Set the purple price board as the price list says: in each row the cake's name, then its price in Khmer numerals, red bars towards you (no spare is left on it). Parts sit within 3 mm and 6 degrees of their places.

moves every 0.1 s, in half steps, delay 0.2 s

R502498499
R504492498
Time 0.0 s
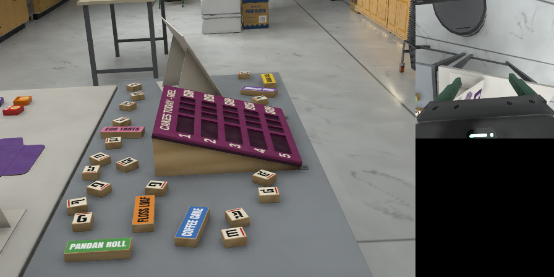C522 R343610415500600500404500471110e401520350

R509480496
R518454492500502500500
R528428488
R535408485500504500500
R538400482500506500500
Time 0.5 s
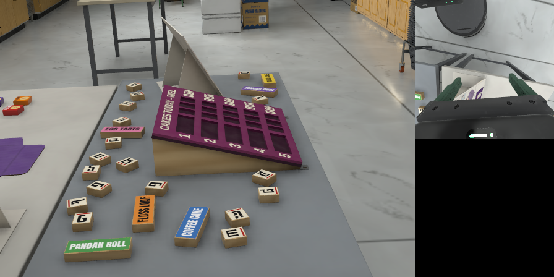C522 R345603414500600500404500471110e404520349

R538396482500506500500
R539396484500504500500
R536406487500504500500
R530420488
R522442491498502501500
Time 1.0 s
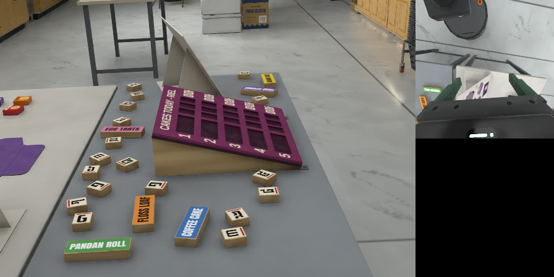C522 R355576410500600501403500475110e415517341

R515464494
R507480497
R504492498
hold
hold
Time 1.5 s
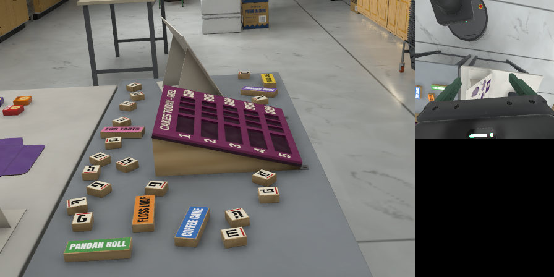C522 R359565408499600500403499477110e419517338

hold
B500498499
B501491497
B502482494
B502473491
B503465488
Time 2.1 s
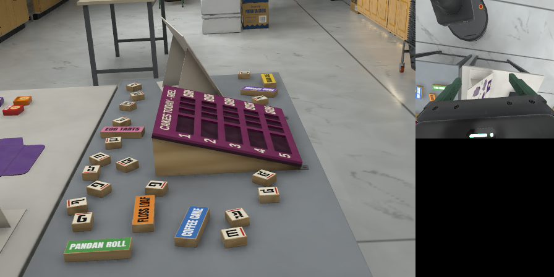C522 R361565409500600500403500477110e420517339

B504458485
B504451483
B504444481
B505439479
B505435477
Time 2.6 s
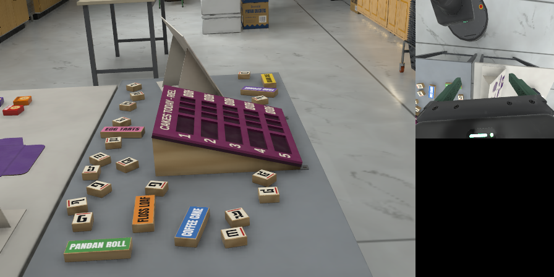C522 R390565422500600500401499483110e446517348

B505432476
B505430476
B506429476
B506429476
B505431476
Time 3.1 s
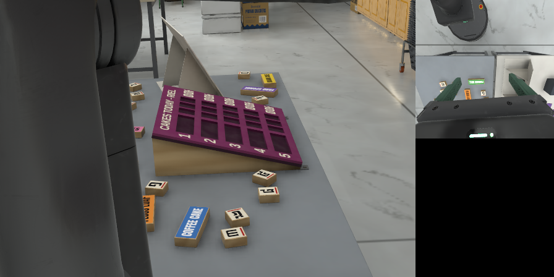C522 R430565436499600500400499491110e475517357

B505433476
B505437478
B505442480
B504447482
B503454484
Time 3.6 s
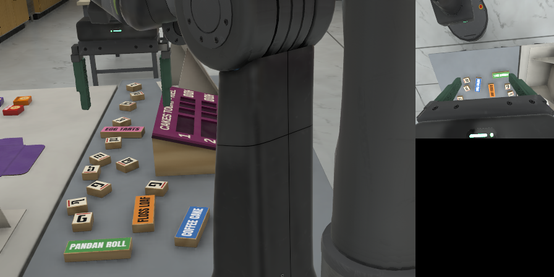C522 R474565448499600500400499500110e512517366

B503461486
B503469489
B502477492
B501486495
B501494499
